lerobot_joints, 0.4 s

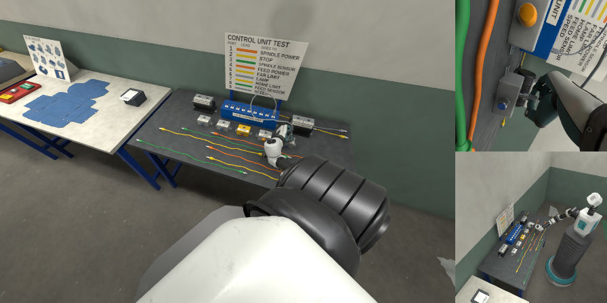R joints -14 39 64 -49 -59 48, 244 -707 69, -43 -83 -34, 87 -49 9, 3, tips 16 34 106, 18 59 108, 7 46 62, -10 44 55, -22 42 50. Torso joints 438. Base. Head -40 55. Camera 45 -53 730, 44 -37 -82, -65 -76 0
{"j1.pos": -13.6, "j2.pos": 38.8, "j3.pos": 64.0, "j4.pos": -49.1, "j5.pos": -58.7, "j6.pos": 48.0, "grip.pos": 3, "thumb_x.pos": 16.4, "thumb_y.pos": 34.2, "thumb_z.pos": 105.8, "index_x.pos": 18.2, "index_y.pos": 58.6, "index_z.pos": 107.9, "middle_x.pos": 6.5, "middle_y.pos": 45.6, "middle_z.pos": 62.1, "ring_x.pos": -9.9, "ring_y.pos": 43.6, "ring_z.pos": 55.4, "little_x.pos": -21.8, "little_y.pos": 42.2, "little_z.pos": 50.2, "t1.pos": 438.2, "forward.pos": 0.0, "left.pos": 0.0, "turn_left.pos": 0.0, "pan.pos": -40.5, "tilt.pos": 55.0}

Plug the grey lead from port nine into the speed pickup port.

{"j1.pos": -13.2, "j2.pos": 38.6, "j3.pos": 63.1, "j4.pos": -49.6, "j5.pos": -58.2, "j6.pos": 48.4, "grip.pos": 0, "thumb_x.pos": 19.2, "thumb_y.pos": 49.8, "thumb_z.pos": 97.8, "index_x.pos": 21.2, "index_y.pos": 43.6, "index_z.pos": 98.9, "middle_x.pos": 6.5, "middle_y.pos": 45.4, "middle_z.pos": 61.4, "ring_x.pos": -10.1, "ring_y.pos": 43.3, "ring_z.pos": 55.3, "little_x.pos": -21.6, "little_y.pos": 42.0, "little_z.pos": 50.4, "t1.pos": 438.2, "forward.pos": 0.0, "left.pos": -0.1, "turn_left.pos": 0.0, "pan.pos": -40.3, "tilt.pos": 55.0}
